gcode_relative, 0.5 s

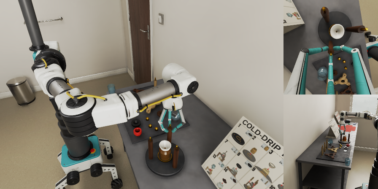R 517 -490 901, -1 1 -100, -61 79 1, 17, tips 0 -14 199, 13 8 199, -13 7 199. Base. Camera 230 -982 1497, 25 78 -57, 94 -34 -5

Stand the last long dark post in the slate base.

G91 G1 X-0.1 Y-0.3 Z-1.4 A0.0 B0.0 C0.0 S10.6
M100 (thumb) 0.0 -10.9 3.6
M100 (index) 15.7 7.2 6.3
M100 (middle) -14.7 8.3 6.6
